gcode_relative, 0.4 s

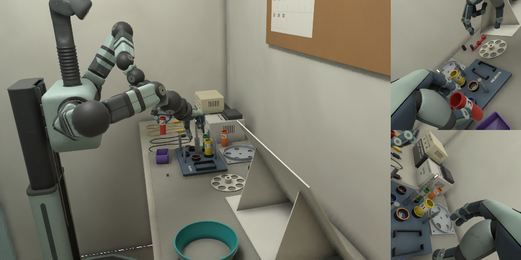R 469 -190 196, 19 18 -96, 68 68 27, 51, tips 13 7 105, 20 71 106, 6 71 105, -8 34 55. L 368 -18 191, -4 -26 -97, -98 19 -1, 16, tips 13 -25 104, 20 -54 105, 5 -54 105, -8 -36 47. Base. Camera 280 -1307 620, 16 92 -35, 98 -18 -5

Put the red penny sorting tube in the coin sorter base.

T1 G91 G1 X0.0 Y0.0 Z0.0 A0.0 B0.0 C0.0 S51.5
T2 G91 G1 X42.6 Y33.2 Z9.9 A0.2 B0.3 C16.3 S1.1
